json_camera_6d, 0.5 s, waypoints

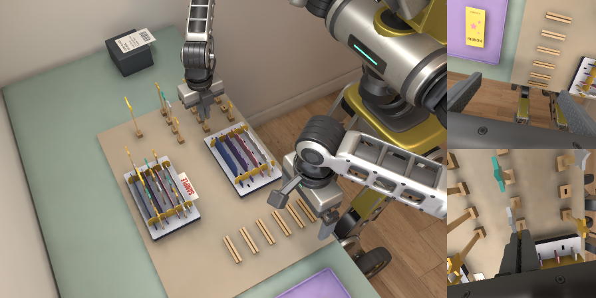R -53 -94 1127, 6 60 80, 88 -41 24, 3. L 155 112 778, 5 60 80, -46 -70 55, 110. Base. Camera 920, -6 -60 -80
{"right": {"position": [-0.053, -0.094, 1.127], "rotation": [-0.468, -0.692, 0.549, 0.882, -0.405, 0.241], "gripper": 0.003}, "left": {"position": [0.155, 0.112, 0.778], "rotation": [-0.886, 0.398, -0.237, -0.460, -0.699, 0.548], "gripper": 0.110}, "base": [0.000, 0.000, 0.000]}

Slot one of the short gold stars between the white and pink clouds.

{"right": {"position": [-0.031, -0.111, 1.063], "rotation": [-0.469, -0.692, 0.550, 0.882, -0.405, 0.242], "gripper": 0.000}, "left": {"position": [0.155, 0.112, 0.778], "rotation": [-0.886, 0.398, -0.237, -0.460, -0.699, 0.548], "gripper": 0.110}, "base": [0.000, 0.000, 0.000]}
